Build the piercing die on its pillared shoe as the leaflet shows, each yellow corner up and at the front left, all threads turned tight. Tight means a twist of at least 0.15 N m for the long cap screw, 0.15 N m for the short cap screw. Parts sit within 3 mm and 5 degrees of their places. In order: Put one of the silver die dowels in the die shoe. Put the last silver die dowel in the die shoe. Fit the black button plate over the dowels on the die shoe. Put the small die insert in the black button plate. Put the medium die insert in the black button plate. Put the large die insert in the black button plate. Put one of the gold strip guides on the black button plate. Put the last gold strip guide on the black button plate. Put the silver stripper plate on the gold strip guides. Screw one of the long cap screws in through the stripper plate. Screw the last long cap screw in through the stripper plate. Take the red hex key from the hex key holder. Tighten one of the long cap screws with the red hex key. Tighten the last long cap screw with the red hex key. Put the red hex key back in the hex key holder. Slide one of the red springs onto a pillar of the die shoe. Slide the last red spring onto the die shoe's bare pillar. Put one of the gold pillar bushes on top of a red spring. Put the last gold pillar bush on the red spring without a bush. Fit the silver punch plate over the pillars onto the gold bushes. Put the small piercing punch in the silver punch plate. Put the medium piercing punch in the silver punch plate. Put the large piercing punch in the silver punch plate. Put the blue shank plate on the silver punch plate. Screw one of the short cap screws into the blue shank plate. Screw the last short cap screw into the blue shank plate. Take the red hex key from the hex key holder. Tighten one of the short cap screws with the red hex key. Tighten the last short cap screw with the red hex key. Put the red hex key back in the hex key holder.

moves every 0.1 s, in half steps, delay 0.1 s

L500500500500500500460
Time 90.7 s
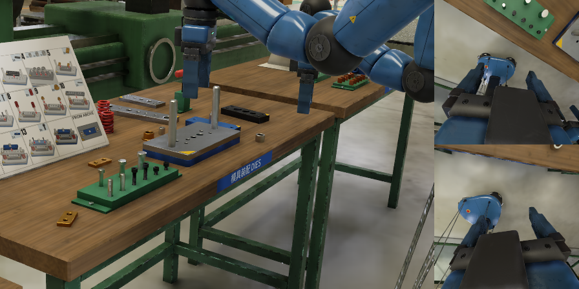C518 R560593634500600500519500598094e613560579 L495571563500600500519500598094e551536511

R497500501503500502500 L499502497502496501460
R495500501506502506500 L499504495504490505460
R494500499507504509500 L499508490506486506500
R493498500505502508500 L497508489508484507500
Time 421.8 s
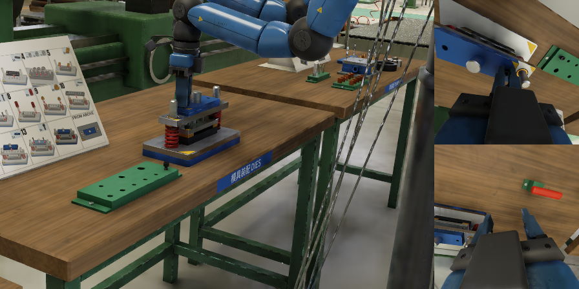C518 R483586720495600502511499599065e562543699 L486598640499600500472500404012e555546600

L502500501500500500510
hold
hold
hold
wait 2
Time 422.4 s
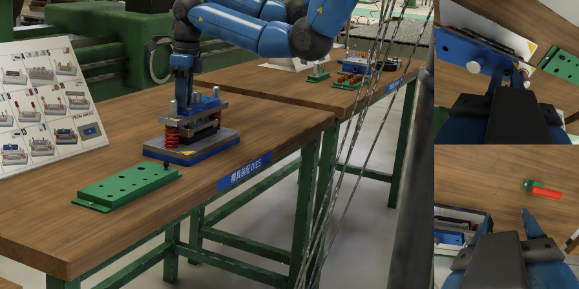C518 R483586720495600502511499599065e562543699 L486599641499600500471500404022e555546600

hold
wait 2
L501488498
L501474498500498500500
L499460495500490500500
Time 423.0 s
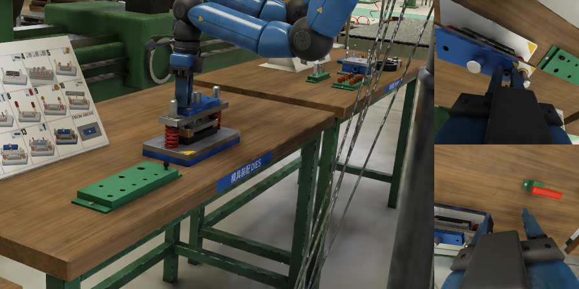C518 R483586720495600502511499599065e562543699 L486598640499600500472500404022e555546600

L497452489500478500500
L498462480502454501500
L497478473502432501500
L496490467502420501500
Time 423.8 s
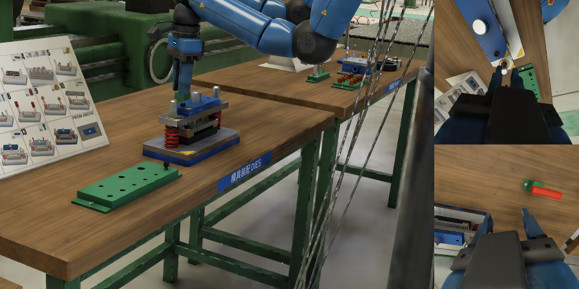C518 R483586720495600501511499599065e562543699 L484588630498600502552503415022e556547596

L497508466501414498500
L494508466500414500500
L494510466500414500500
L497514466503414499500
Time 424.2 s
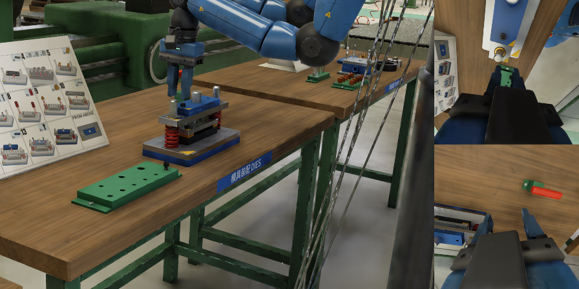C518 R483586720495600501511499599065e562543699 L483589623497600501594503465025e557548593

L497516466503414499500
L496516467501414498500
L496518467501414498500
L494520466501414498500
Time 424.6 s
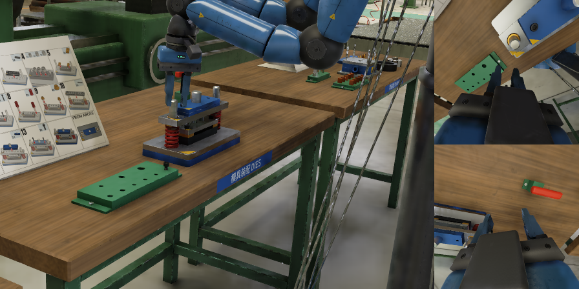C518 R483586720495600501511499599065e562543699 L482593615498600501595502530025e558549590

L496520467501414498500
L496520467501414498500
L496522467501414498500
L497524466501412498500
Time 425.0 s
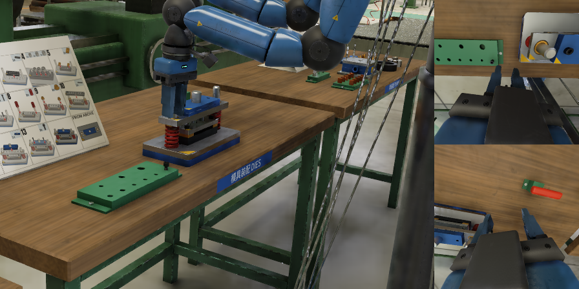C518 R483586720495600501511499599065e562543699 L481597608498600501557500582025e559549588

L496524467500412500500
L498528468500414500500
L498532468501414498500
L496540472501420498500
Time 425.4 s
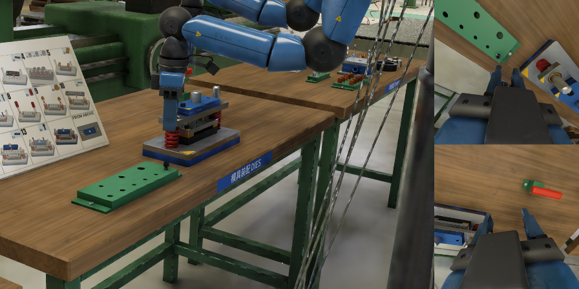C518 R483586720495600501511499599065e562543699 L480603601499600500493499600025e560549586

L495546476500432500500
L498546483498456499500
L499540490498480499500
L499526497500494500500
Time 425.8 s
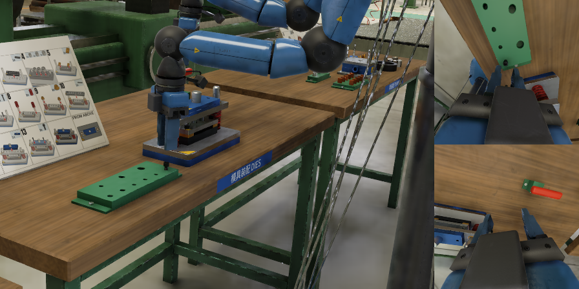C518 R483586720495600502511499599065e562543699 L480613596500600500446500584025e559549585

L501514498
hold
L502502501
hold
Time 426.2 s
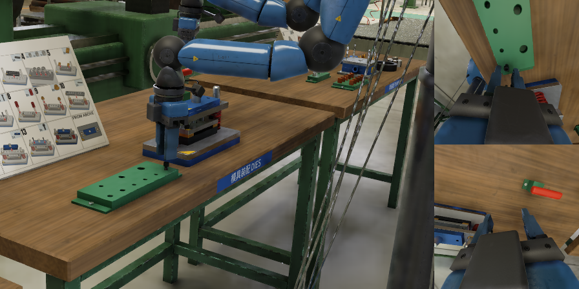C518 R483586720495600501511499599065e562543699 L480617595500600500444500583025e558549585

hold
L500512500
L500524500
L500524500
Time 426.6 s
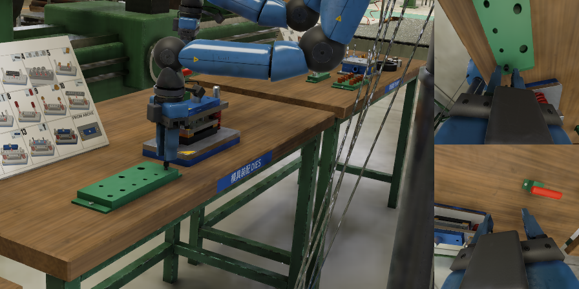C518 R483586720495600502511499599065e562543699 L480618595500600500444500583025e558549585

L500516500
L500508500
hold
hold
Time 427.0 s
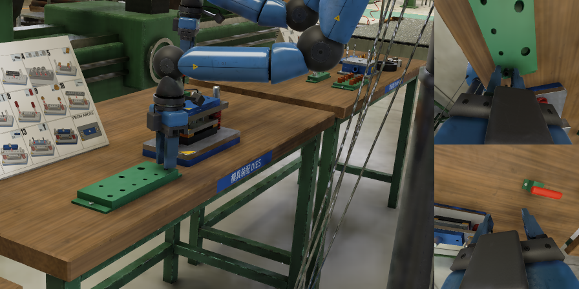C518 R483586720495600502511499599065e562543699 L480622595500600500444500583025e558549585

L500498500500500500475
hold
hold
hold
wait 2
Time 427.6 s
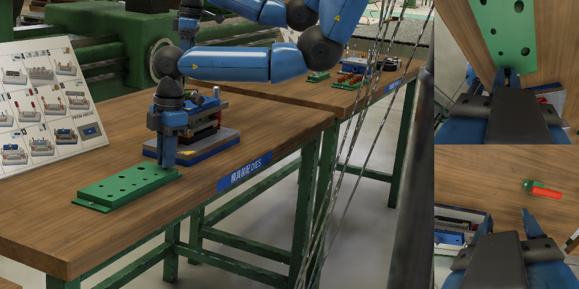C518 R483586720495600501511499599065e562543699 L480622595500600500444500583012e558549585

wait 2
L501474498
L502446501
L506432510500496500500
L512428523500488500500
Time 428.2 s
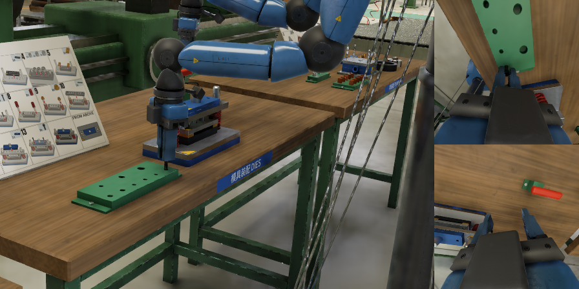C518 R483586720495600501511499599065e562543699 L480618595500600500444500583012e559549585

L519428543500474500500
L522434564500458500500
L529440580500446500500
L534444592501440498500
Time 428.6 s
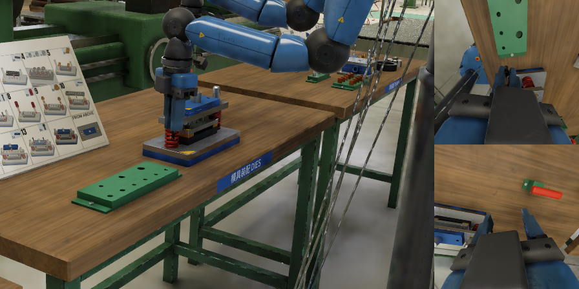C518 R483586720495600502511499599065e562543699 L483601604499600500429499571012e561550587

L536448596503438499500
L535452597503438499500
L534456599503438499500
L532458600503438499500
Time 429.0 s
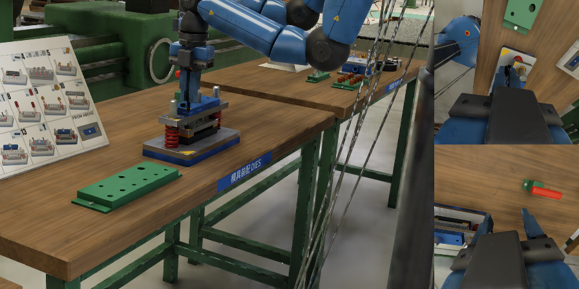C518 R483586720495600502511499599065e561543699 L491589625498600500405498531012e562550592

L531464602503436499500
L530474603503438499500
L526488601501440498500
L520500596501442498500
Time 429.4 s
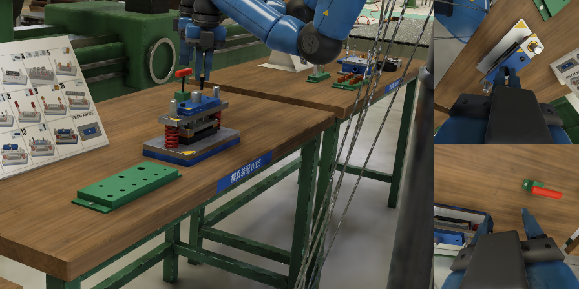C518 R483586720495600502511499599065e562543699 L497582644498600501401498490012e559547601

L514514578501452498500
L509526559501462498500
L506532536501478498500
L503532518500492500500
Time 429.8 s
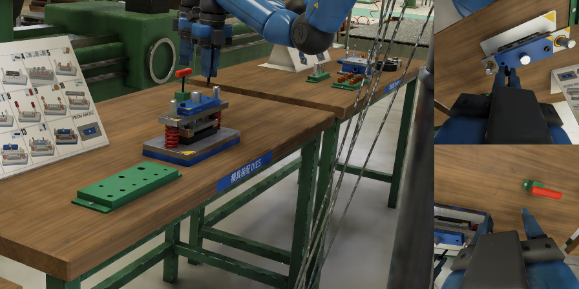C518 R483586720495600501511499599065e562543699 L501585665499600500414500449012e556544610

L500524507
L502512501
L500504500
L500502500
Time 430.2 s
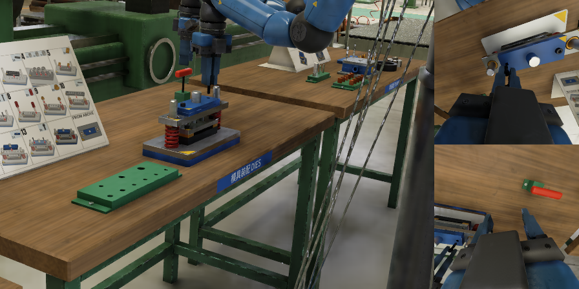C518 R483586720495600502511499599065e562543699 L501590667500600500416500446012e557544611

hold
hold
hold
L501508498
L499518497501498498500
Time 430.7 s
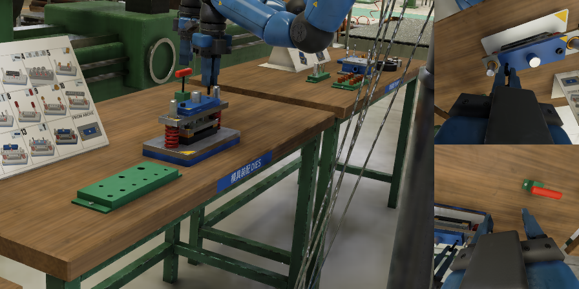C518 R483586720495600501511499599065e562543699 L501590667500600500416500446012e557544611

L499524497
L501524498500500500500
L500524500
L500522500
